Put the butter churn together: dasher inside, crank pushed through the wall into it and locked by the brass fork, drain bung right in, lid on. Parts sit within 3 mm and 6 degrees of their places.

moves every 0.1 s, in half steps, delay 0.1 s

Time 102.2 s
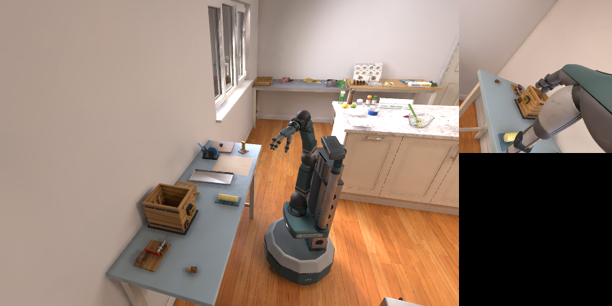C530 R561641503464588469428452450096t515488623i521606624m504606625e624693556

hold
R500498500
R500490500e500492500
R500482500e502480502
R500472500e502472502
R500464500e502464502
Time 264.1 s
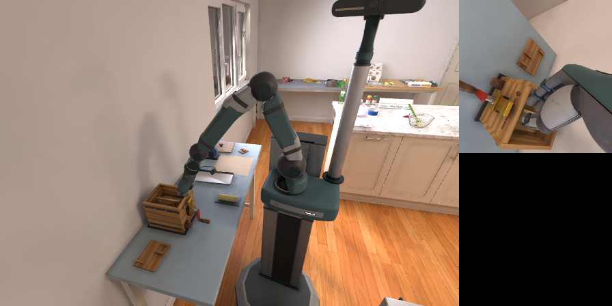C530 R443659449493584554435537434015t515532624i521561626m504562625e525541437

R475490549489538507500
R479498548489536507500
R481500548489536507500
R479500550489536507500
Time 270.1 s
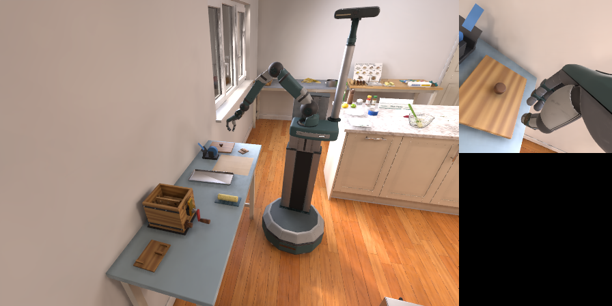C530 R497682664500600499411500546015t515532624i521561626m504562625e575561628

B495500500
hold
hold
hold
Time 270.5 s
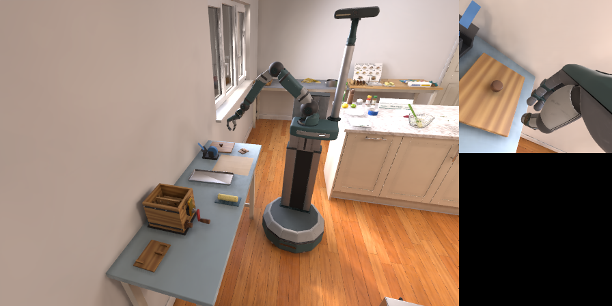C530 R497682664500600500411500545015t515532624i521561626m504562625e575561630

hold
R473526491505496508500t500490500i500510500m500509500
R446554480508492517500t500482500i500518500m500517500
R435566473510490519500m500516500
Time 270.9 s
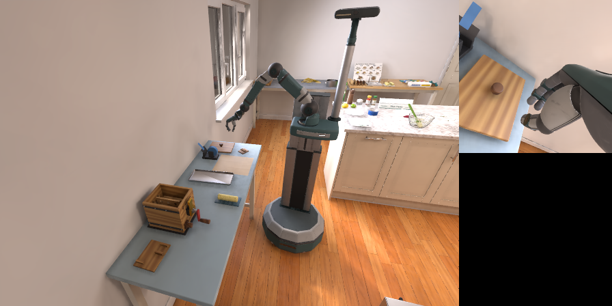C530 R492687663495600502410494543031t515524624i521570626m504570625e570566630

R439560476508490519500t500490500
R447554477508492519500
R452550479508494517500
R454546481506494515500
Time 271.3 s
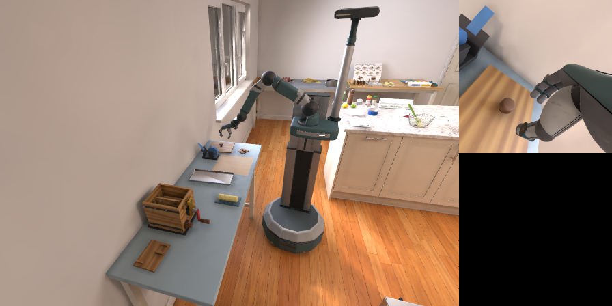C530 R481697659483598507409482538050t515514624i521579626m504580625e563575630

R460538484505494513500
R477522490
hold
hold
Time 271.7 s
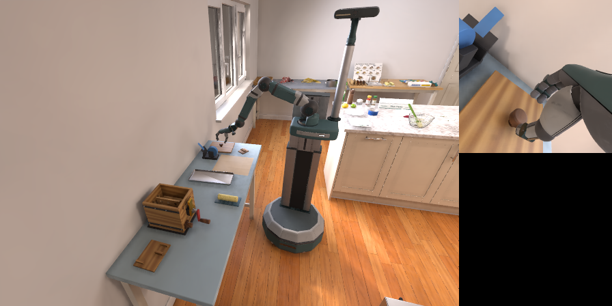C530 R474703657476597509410475534051t515514624i521579626m504580625e557584629

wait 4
R500500498
hold
hold
hold
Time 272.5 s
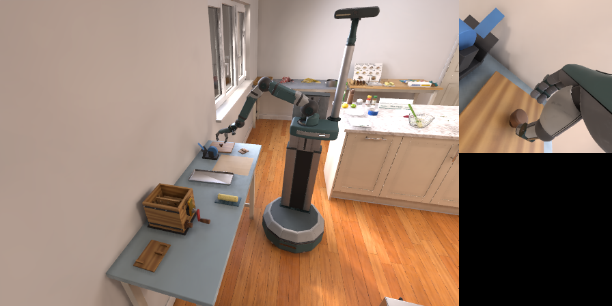C530 R474703657476597509410474534051t515514624i521579626m504580625e557585629

R500516500
R498532502
R496538502
R496534502
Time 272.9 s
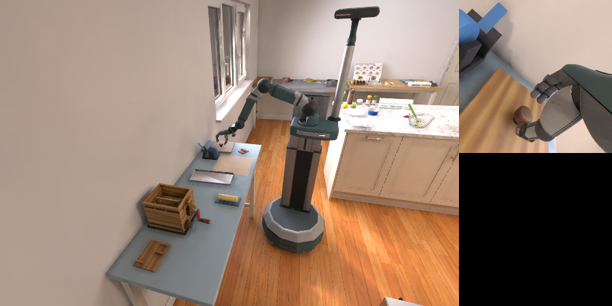C530 R474709657476597509410475534051t515514624i521579626m504580625e556589630

R498528500
R500522500
R500514500
hold
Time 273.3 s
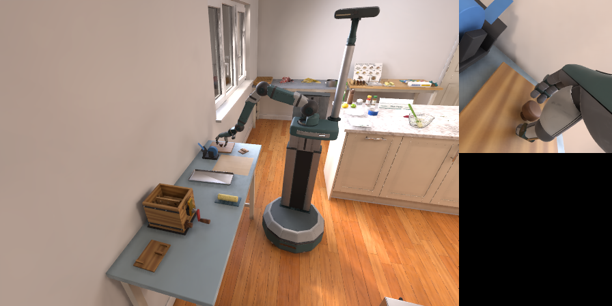C530 R474712657476597509410474534050t515514624i521579626m504580625e554592630

hold
Rt500505500i500495500m500495500
R500508500500500502500t500506500
Ri500495500m500495500
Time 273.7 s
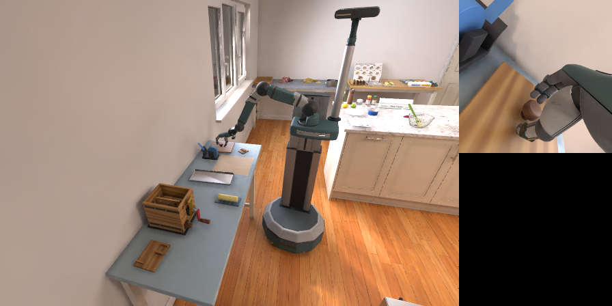C530 R474712657477597509409475534047t515515624i521577626m504577625e554592630

Ri500494500m500495500
Rt500504500i500494500m500495500
Ri500494500m500495500
Rt500503500i500494500m500495500
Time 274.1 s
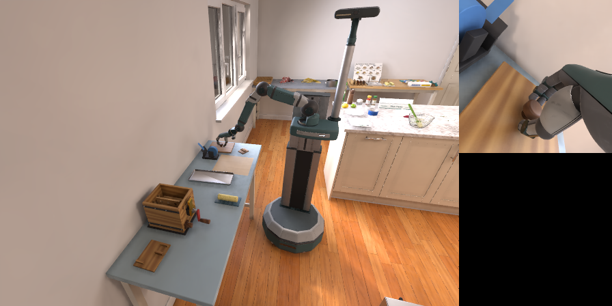C530 R474713657476597509410474534035t515521624i521570626m504571625e554593630

Rt500503500i500494500m500495500
Rt500504500i500499500m500495500
Rt500504500m500500499
Rt500504500
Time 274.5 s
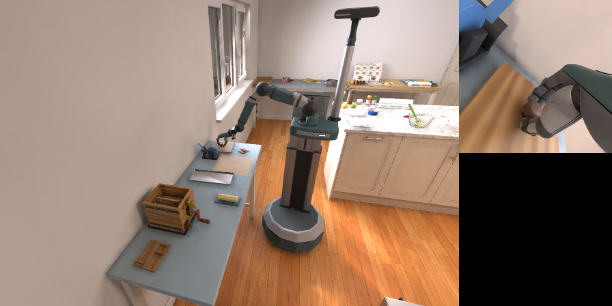C530 R473713657476597509410474534028t515524624i521567626m504567626e554593630

Rt500504500
Rt500504500
Rt501505499i500493498m500498500
Rt501511497i500488497m500495499
Rt502516495i499485496m500493498
R500498500
R500484500t502516495m501494498
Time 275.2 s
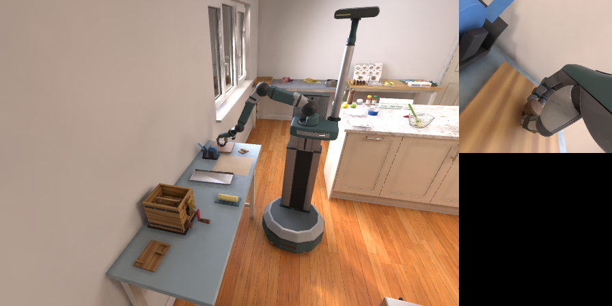C530 R474713657476597509410474534024t515528624i521566625m504567625e554593630

R502466502
R513446505
R527436507500502500500
R545432509500504500500
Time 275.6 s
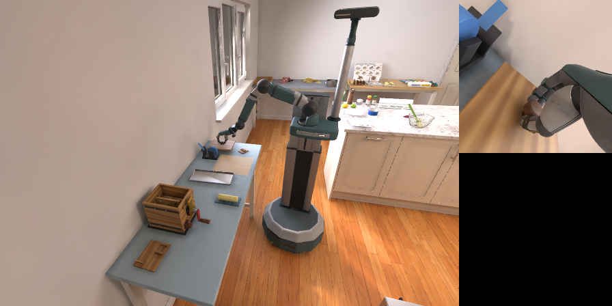C530 R476704658476597509410474535024t516527624i521566625m504566625e557585630

R558432514502504500500
R568430515502506500500
R572426516502506498500
R574424516502508498500
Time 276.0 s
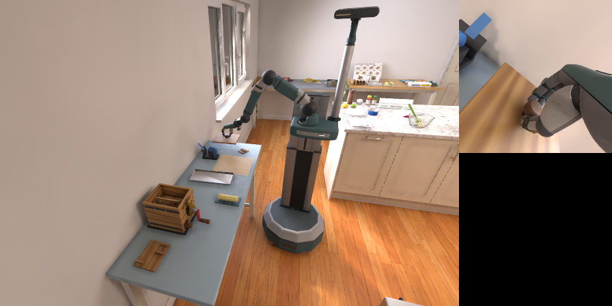C530 R489690660476596512411474538024t516527624i521565625m504566625e567569630

R576424518502508498500
R576424518502508500500
R576424518502508500500
R576424518502510498500
